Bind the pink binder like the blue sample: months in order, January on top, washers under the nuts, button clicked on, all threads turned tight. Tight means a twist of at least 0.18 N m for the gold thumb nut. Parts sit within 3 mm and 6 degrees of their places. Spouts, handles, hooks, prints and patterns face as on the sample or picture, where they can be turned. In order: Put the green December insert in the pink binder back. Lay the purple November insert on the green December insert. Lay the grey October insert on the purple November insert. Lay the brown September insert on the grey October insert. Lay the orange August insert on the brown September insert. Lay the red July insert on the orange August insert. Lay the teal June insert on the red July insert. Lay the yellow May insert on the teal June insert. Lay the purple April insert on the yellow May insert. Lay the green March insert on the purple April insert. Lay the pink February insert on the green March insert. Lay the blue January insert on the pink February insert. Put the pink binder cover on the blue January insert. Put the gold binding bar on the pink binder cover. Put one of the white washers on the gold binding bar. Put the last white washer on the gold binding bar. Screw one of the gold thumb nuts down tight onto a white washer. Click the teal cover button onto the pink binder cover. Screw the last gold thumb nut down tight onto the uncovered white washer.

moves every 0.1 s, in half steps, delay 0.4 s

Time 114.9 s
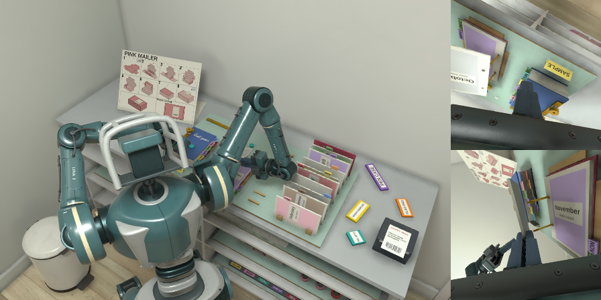C544 R516778524419530551526595485003e530696517 L462775527532591527410520539000e379709479

R498506501499502498500
hold
hold
hold
R500510500498498497500
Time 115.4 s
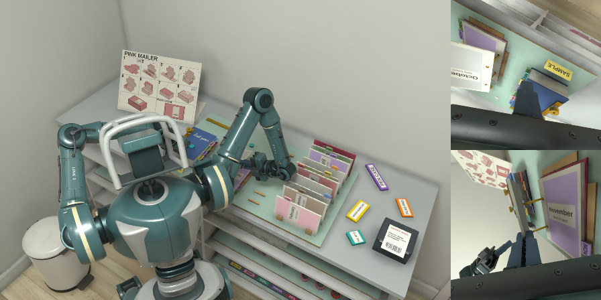C544 R516781525420533551528594483003e530697517 L462775527532591527410520539000e379709479

R497522499493498490519
R499536498489500483500
R501544494485500477500
R506548494483500478500
R507546493484500479500
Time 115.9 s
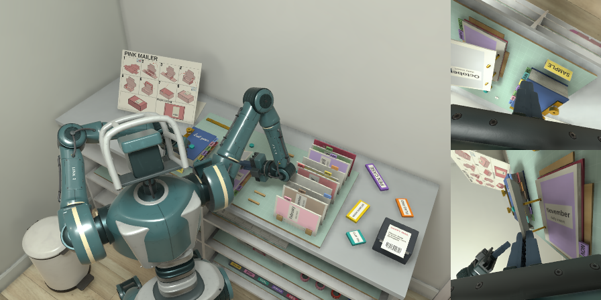C544 R515784525421537550531593481004e529697518 L462775527532591527410520539000e379709479

R510538493488500482500
R513528491490500485500
R520514487492500488500
R527504482493500490494
R528498481495498489500
